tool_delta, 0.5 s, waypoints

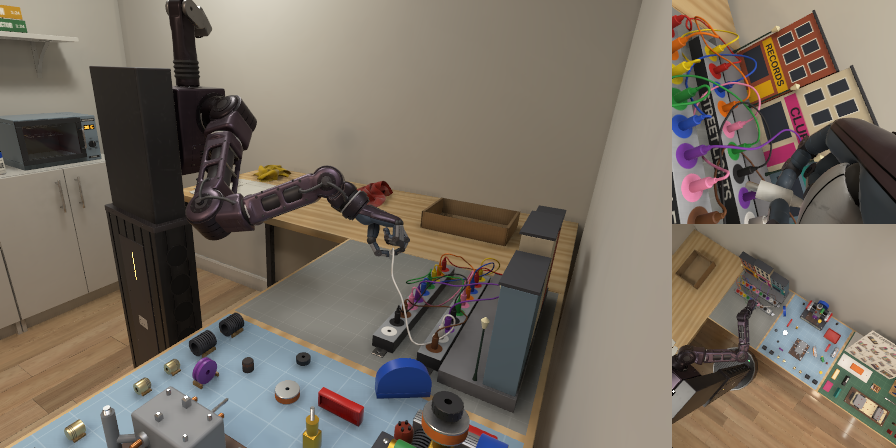R 126 348 755, 23 90 -37, 97 -23 5, 1, tips 14 29 90, 17 48 92, 6 38 53, -9 36 47, -19 35 43. Base. Camera 490, 1 35 94, 100 -3 0

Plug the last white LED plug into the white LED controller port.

R444493516511457504499t502508496i500493496m500500500r500499501l500500500 B500500500
